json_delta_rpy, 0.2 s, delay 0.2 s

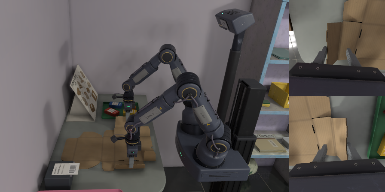R 460 -263 83, 0 7 -100, 0 -100 -7, 57. L 460 146 83, 0 -7 -100, 0 -100 7, 55. Base. Camera 552 1126 908, -12 -90 -43, -99 10 7

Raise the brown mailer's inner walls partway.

{"right": {"position": {"x": -0.1, "y": 36.7, "z": 16.7}}, "left": {"position": {"x": 0.4, "y": -36.6, "z": 16.4}}}
